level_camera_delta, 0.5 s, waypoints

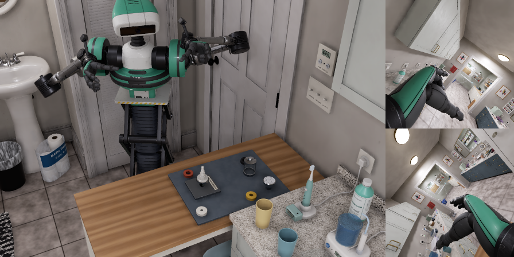R -338 765 1458, 87 0 -49, -49 3 -87, 96, tips 15 -12 123, 21 106 124, 4 106 125, -13 107 122, -28 104 102. L 7 720 1510, -28 10 -95, -92 25 30, 72, tips 15 12 123, 16 -105 124, 6 -43 76, -10 -39 69, -21 -38 60. Base. Camera 1390, 0 57 82, 100 1 0

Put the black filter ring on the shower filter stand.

R500500500 L566645449520496493501t500500500i500500500m500500498r500499497l500500500 B500500500
